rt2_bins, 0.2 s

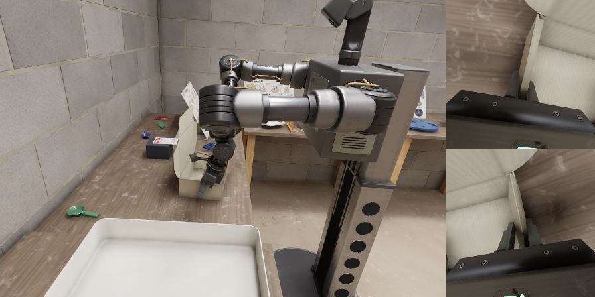R 502 -125 42, 43 -3 -90, -6 -100 0, 24. L 513 103 26, 39 -2 -92, -5 -100 0, 9. Base. Camera 398 924 581, 4 -91 -41, -100 -7 5

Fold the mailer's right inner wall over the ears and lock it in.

0 128 123 127 128 127 128 255 128 128 128 128 128 128 255 128 128 128
